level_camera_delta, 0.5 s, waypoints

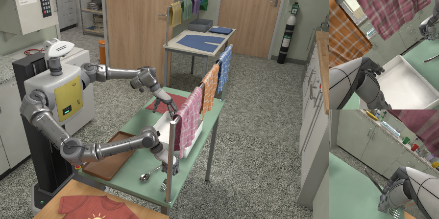R 60 973 1019, 0 100 0, 90 0 -43, 0, tips 18 43 123, 19 61 124, 7 48 69, -11 46 62. L 25 848 1367, 0 100 0, -92 0 39, 104, tips 9 10 133, 25 -112 135, 7 -113 135, -11 -113 131. Base. Camera 1847, 2 51 86, 100 -4 0

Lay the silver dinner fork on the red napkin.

R471447507500500500500t500510496i501490496m500501498r500500499 L500500500500500500500 B500500500
